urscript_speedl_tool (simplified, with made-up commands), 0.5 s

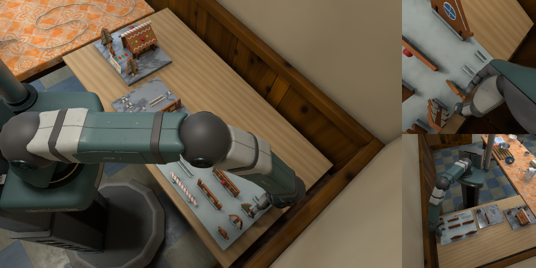R 260 921 186, -46 80 -39, 61 60 51, 13, tips 17 19 125, 20 49 107, 6 44 68. Base. Camera 998, 7 89 45, 100 -8 0

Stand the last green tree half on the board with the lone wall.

speedl(in_tool([0.000, 0.000, 0.000, 0.00, 0.00, 0.00]), a=5)
rq_move(247)
set_thumb([0.003, 0.017, 0.000])
set_index([0.000, 0.000, 0.000])
set_middle([0.000, 0.000, 0.000])
set_base([0.000, 0.000, 0.000])
